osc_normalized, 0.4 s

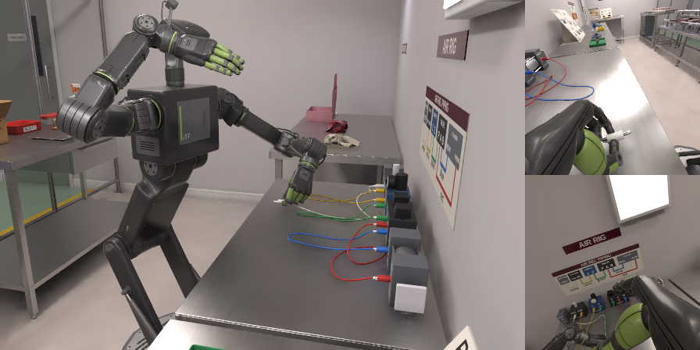R 335 -138 481, 21 80 -56, 98 -18 10, 96, tips 15 -12 123, 21 106 124, 4 106 125, -13 107 122, -28 104 102. L 421 49 31, -42 -23 -88, -48 88 0, 1, tips 18 -34 107, 18 -57 108, 7 -44 63, -10 -41 56, -22 -41 51. Base. Camera 1059 -1122 520, -50 82 -28, 85 52 0

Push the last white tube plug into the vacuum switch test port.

[-0.002, 0.006, 0.001, 0.000, 0.000, 0.000, -1.00, 0.000, 0.000, 0.000, 0.000, 0.000, 0.000, 0.000, 0.000, 0.000, 0.000, 0.000, 0.000, 0.000, 0.000, 0.000, 0.076, 0.299, 0.102, 0.064, 0.072, 0.536, 1.00, 0.004, -0.002, 0.000, 0.000, 0.007, 0.001, 0.000, 0.000, 0.000, -0.002, -0.008, 0.005, 0.000, 0.000, 0.000, 0.000, 0.000, 0.000]
